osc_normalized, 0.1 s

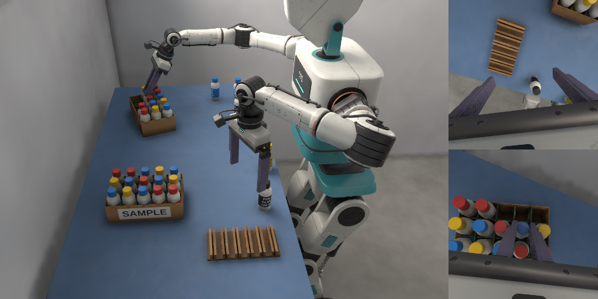R 696 -388 118, 49 12 -87, 24 -97 0, 26. L 361 300 213, 0 0 -100, 42 -91 0, 128. Base. Camera 501 1133 919, -7 -80 -60, -100 9 0

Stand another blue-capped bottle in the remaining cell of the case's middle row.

[0.001, 0.000, -0.004, 0.000, 0.000, 0.000, 0.36, 0.000, 0.000, 0.000, 0.000, 0.000, 0.000, -1.00, 0.000, 0.000, 0.000]
